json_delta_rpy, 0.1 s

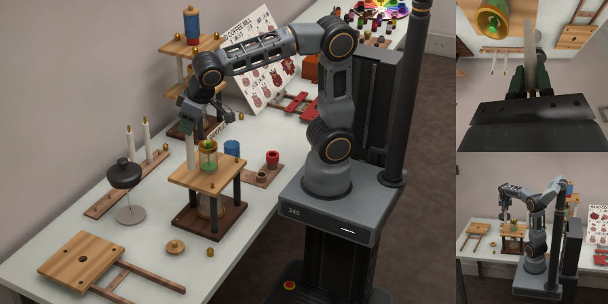R 331 -309 1189, 10 -34 -94, 96 28 0, 21. Base. Camera 1388 480 2006, -70 -44 -57, -51 86 -3

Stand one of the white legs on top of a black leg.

{"arm": {"position": {"x": 1.2, "y": 20.8, "z": -4.9}, "grip": 0.00}}
